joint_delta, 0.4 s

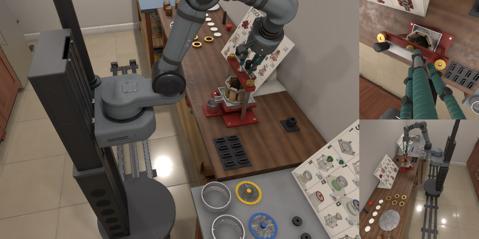R joints 4 2 12 102 4 82 -100, 544 78 1078, 3 43 -90, 86 -47 -20, 38. Torso joints 761. Base. Camera 108 -682 1648, 15 68 -72, 98 -22 -1

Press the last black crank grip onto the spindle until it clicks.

R407481497431299532682500 B500500500
